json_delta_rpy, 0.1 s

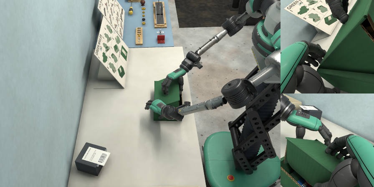R 477 14 919, 11 48 -87, 90 32 29, 69, tips 14 5 124, 21 87 125, 5 91 125, -12 89 121, -27 90 109. L 570 105 861, 24 -29 -93, -57 73 -38, 62, tips 15 -9 124, 21 -86 125, 4 -85 125, -12 -86 122, -28 -88 109. Base. Camera 562 1242 2085, 6 -72 -69, -100 -4 -4

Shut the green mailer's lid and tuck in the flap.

{"right": {"position": {"x": -1.4, "y": -2.2, "z": 0.6}, "rotation": {"roll": -0.4, "pitch": -0.3, "yaw": -0.3}, "grip": 0.70, "thumb": {"thumb_x": 0.2, "thumb_y": -1.8, "thumb_z": 0.0}, "index": {"index_x": 0.0, "index_y": 1.7, "index_z": 0.0}, "middle": {"middle_x": -0.5, "middle_y": 1.8, "middle_z": -0.1}, "ring": {"ring_x": -0.1, "ring_y": 1.7, "ring_z": 0.4}, "little": {"little_x": 0.0, "little_y": 1.5, "little_z": -0.5}}, "left": {"position": {"x": 2.3, "y": 1.8, "z": 0.5}, "grip": 0.63, "index": {"index_x": -0.5, "index_y": 1.4, "index_z": -0.2}}}
